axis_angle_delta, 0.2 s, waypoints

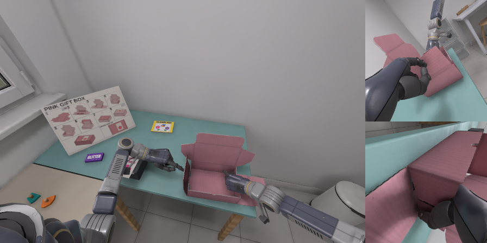R 510 -175 750, 79 -10 -60, -6 97 -24, 0, tips 18 37 124, 20 49 125, 4 47 123, -11 46 119, -28 89 109. L 463 130 824, 3 -50 -86, -4 86 -51, 0, tips 32 -77 96, 29 -110 121, 5 -40 64, -10 -38 59, -22 -37 54. Base. Camera 112 15 1447, 74 13 -66, 17 -99 0

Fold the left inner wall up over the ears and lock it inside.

right position: 0.1 -0.4 -1.1; rotation: 0.08 -0.90 0.43 0.6; gripper: 0.0; thumb: 0.3 3.1 -1.5; index: -0.2 -1.9 -0.9; middle: 0.0 -0.5 -0.3; ring: 0.0 0.0 0.0; little: 0.1 -0.1 0.1
left position: 0.1 0.0 -0.1; rotation: 0.45 0.82 0.35 0.2; gripper: 3.6; thumb: -0.9 5.8 2.9; index: -0.5 0.4 0.3; middle: -0.1 -2.5 5.0; ring: -0.1 -1.2 4.3; little: 0.1 0.0 2.6
base: 0.0 0.0 0.0
